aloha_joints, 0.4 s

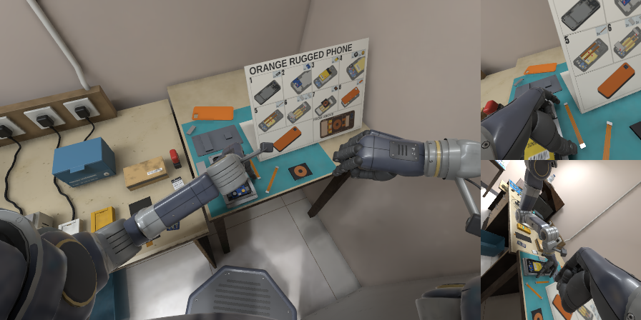R joints 92 69 -81 119 124 -67 -64, 349 -172 222, 23 40 -89, 11 90 43, 0, tips 21 44 80, 17 48 124, 6 43 74, -10 40 66, -22 39 60. L joints 34 26 -83 106 -8 -81 90, 474 24 29, 20 -37 -91, -88 -47 -1, 59, tips 15 4 124, 15 -97 125, 7 -43 74, -10 -40 66, -21 -39 59. Torso joints 554. Base. Head 6 56. Camera 103 6 603, 55 6 -83, 11 -99 0
[0.597, 0.458, -1.444, 1.847, -0.140, -1.407, 1.573, 0.62, 0.015, 0.004, 0.124, 0.015, -0.097, 0.125, 0.007, -0.043, 0.074, -0.010, -0.040, 0.066, -0.021, -0.039, 0.059, 1.609, 1.202, -1.405, 2.085, 2.166, -1.163, -1.110, 0.00, 0.021, 0.044, 0.080, 0.017, 0.048, 0.124, 0.006, 0.043, 0.074, -0.010, 0.040, 0.066, -0.022, 0.039, 0.060, 0.554, 0.000, 0.000, 0.000, 0.106, 0.979]

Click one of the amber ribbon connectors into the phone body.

[0.491, 0.475, -1.397, 1.780, -0.150, -1.396, 1.623, 0.61, 0.015, 0.004, 0.124, 0.015, -0.097, 0.125, 0.007, -0.043, 0.075, -0.010, -0.040, 0.066, -0.021, -0.040, 0.060, 1.609, 1.202, -1.405, 2.086, 2.166, -1.163, -1.110, 0.00, 0.021, 0.044, 0.081, 0.017, 0.048, 0.124, 0.006, 0.043, 0.075, -0.010, 0.040, 0.066, -0.022, 0.039, 0.060, 0.554, 0.000, 0.000, 0.000, 0.103, 0.977]
